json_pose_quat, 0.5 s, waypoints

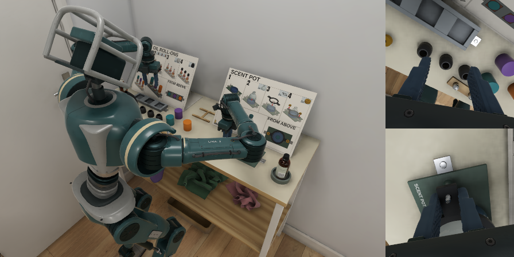R 488 -188 42, 0 0 -100, 99 13 0, 23. L 440 294 168, -1 -2 -100, 44 -90 1, 50. Base. Camera -261 -708 855, 54 54 -64, 70 -72 -2
{"right": {"position": [0.488, -0.188, 0.042], "rotation": [0.000, 0.660, 0.751, -0.002], "gripper": 0.023}, "left": {"position": [0.440, 0.294, 0.168], "rotation": [0.008, 0.974, 0.226, -0.006], "gripper": 0.050}, "base": [0.000, 0.000, 0.000]}

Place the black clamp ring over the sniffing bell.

{"right": {"position": [0.488, -0.188, 0.038], "rotation": [0.001, 0.660, 0.751, -0.002], "gripper": 0.014}, "base": [0.000, 0.000, 0.001]}
